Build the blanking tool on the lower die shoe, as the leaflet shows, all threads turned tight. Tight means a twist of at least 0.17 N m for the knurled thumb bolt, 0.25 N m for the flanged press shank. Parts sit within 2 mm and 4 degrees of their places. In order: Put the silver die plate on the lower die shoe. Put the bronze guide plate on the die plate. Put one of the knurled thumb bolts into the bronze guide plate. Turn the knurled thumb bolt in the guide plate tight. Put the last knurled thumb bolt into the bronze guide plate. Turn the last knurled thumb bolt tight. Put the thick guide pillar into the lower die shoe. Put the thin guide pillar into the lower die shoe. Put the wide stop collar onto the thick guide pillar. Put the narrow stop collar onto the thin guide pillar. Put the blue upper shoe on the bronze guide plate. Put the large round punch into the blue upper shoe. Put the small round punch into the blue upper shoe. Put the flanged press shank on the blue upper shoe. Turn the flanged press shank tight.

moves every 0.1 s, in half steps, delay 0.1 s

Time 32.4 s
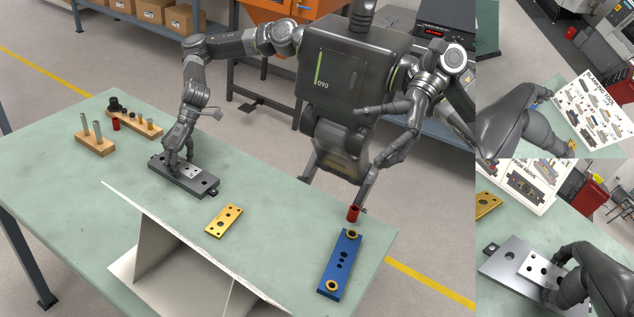C539 R468694475506600497439501421044t515517624i524576625m506576626r490543556l478542551e474643576 L575613408412547497476460589096t515512623i521394624m504394625r487393622l472396602e665631408

R500508502
hold
R500506502
R500496500
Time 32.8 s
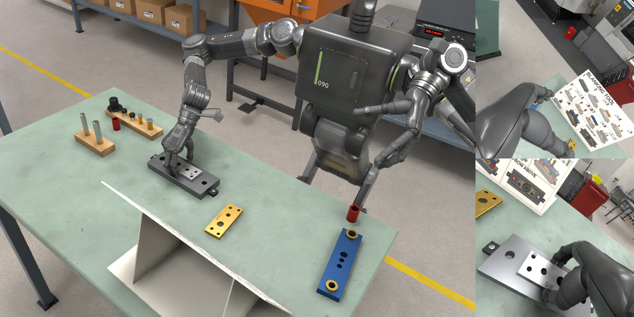C539 R468695475506600496439500421044t515517624i524576625m506576625r490543556l478542551e474644576 L575613408412547497476460589096t515512623i521394624m504394625r487393622l472396602e665631408

hold
hold
R500496502500500500500
hold
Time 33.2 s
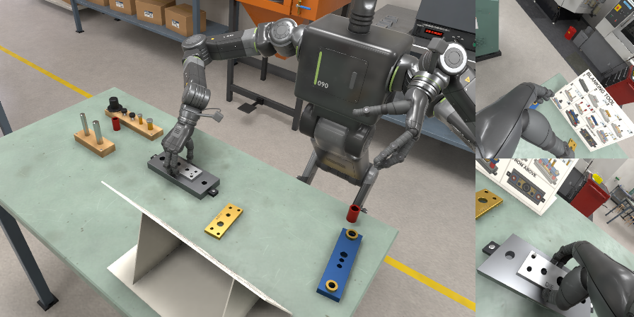C539 R468695475506600496439501421044t515517624i524576625m506576625r490543556l478542551e474644576 L575613408412547497476460589096t515512623i521394624m504394625r487393622l472396602e665631408

hold
R500498502t500519496i499490498m500491498
Rt500501500i500500501m500499500
R500494500t500499500i500501500m500501500
R500488500t500499500i500502500m500502500
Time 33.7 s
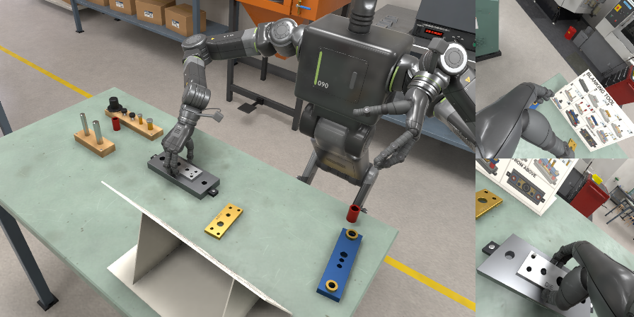C539 R468695475506600496439501421047t515515624i524577626m506577626r490543556l478542551e474644576 L575613408412547497476460589096t515512623i521394624m504394625r487393622l472396602e665631408

R500472500t500499500i500502500m500502500
R503458495500496500500t500498500i500503500m500503500
R509460477500484500500t500492500i500508500m500508500r500498504l501498502
R516472458500470502500t500493500i500506500m500506500r500499503l500499503
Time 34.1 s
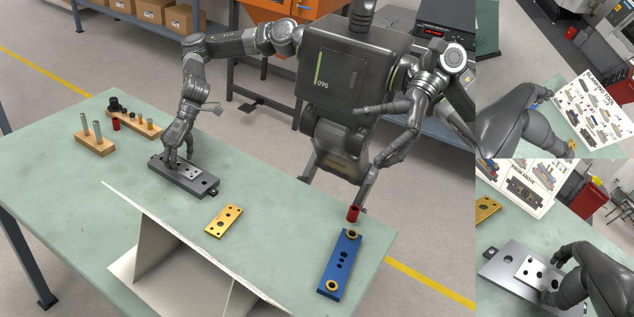C539 R468689474506600496441500420052t515513624i524580626m506580626r490543556l478542551e473642575 L575613408412547497476460589096t515512623i521394624m504394625r487393622l472396602e665631408

R518488449500464502500t500496500r500498507l501498506
R516498446498464502500r500500504
R516500448498464502500t500501500r500500504l500500503
R518498449499464504500r500500502l500500502
